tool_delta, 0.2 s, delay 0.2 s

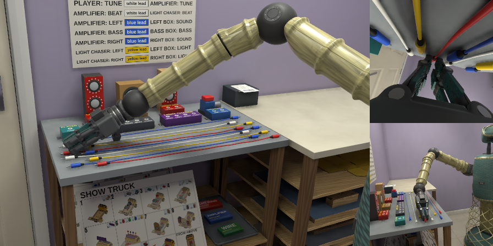R -328 473 1083, -80 48 -36, 41 0 -91, 11. Base. Camera 503, 1 34 94, 100 -3 0

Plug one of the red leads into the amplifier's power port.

R472499471498506491489 B500500500
